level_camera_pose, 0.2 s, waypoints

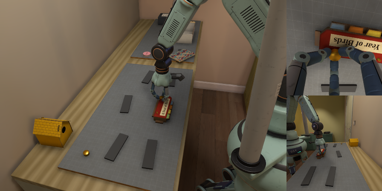R 59 635 772, -1 100 0, -59 0 -80, 17, tips 0 -15 146, 15 9 146, -14 8 146. Base. Camera 690, -3 63 78, 100 5 0
R515659443499600500441500420017t500500500i500500500m500500500 B500500500

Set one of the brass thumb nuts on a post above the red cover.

R515659442500600500410500456002t501516491i480492489m519491489
